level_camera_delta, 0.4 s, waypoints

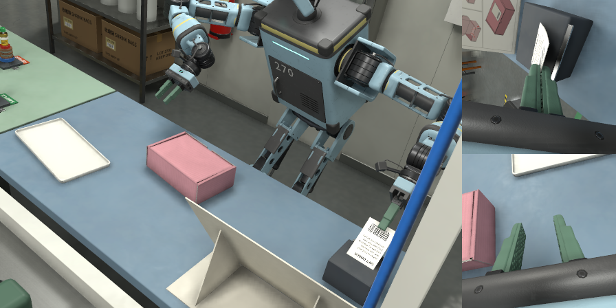R -137 789 1463, -59 58 -57, -69 0 72, 36. L 491 789 908, -48 67 -57, 44 74 51, 0. Base. Camera 933, 7 56 83, 99 -12 0

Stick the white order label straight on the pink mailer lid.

R500500500 L506450508
